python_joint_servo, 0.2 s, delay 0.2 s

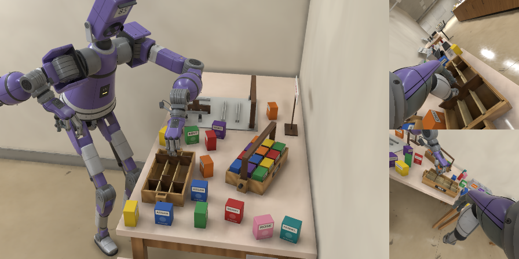R joints 149 110 -98 131 97 -78 1, 340 -362 222, 0 0 -100, 92 39 0, 74, tips 15 2 124, 24 91 125, 6 91 125, -10 40 66. L joints 101 22 -79 84 70 -52 1, 587 -60 97, 13 -3 -99, -50 86 -9, 0, tips 16 -44 123, 22 -58 125, 4 -57 126, -10 -40 67. Torso joints 434. Base. Camera 1619 -986 1064, -60 60 -53, 71 70 0
right.servo_j([2.603, 1.914, -1.706, 2.293, 1.695, -1.363, 0.023])
right.gripper.move(0.074)
right.move_thumb(0.015, 0.002, 0.124)
right.move_index(0.024, 0.091, 0.125)
right.move_middle(0.006, 0.091, 0.125)
right.move_ring(-0.010, 0.040, 0.066)
left.servo_j([1.769, 0.378, -1.381, 1.469, 1.218, -0.901, 0.021])
left.gripper.move(0.000)
left.move_thumb(0.016, -0.044, 0.123)
left.move_index(0.022, -0.058, 0.125)
left.move_middle(0.004, -0.057, 0.126)
left.move_ring(-0.010, -0.040, 0.067)
torso.move(0.434)
base.move(0.000, 0.000, 0.000)

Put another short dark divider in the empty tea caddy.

right.gripper.move(0.073)
right.move_thumb(0.015, 0.003, 0.124)
left.servo_j([1.751, 0.375, -1.386, 1.461, 1.204, -0.886, 0.017])
left.move_thumb(0.017, -0.057, 0.117)
left.move_index(0.021, -0.049, 0.122)
left.move_middle(0.005, -0.049, 0.122)
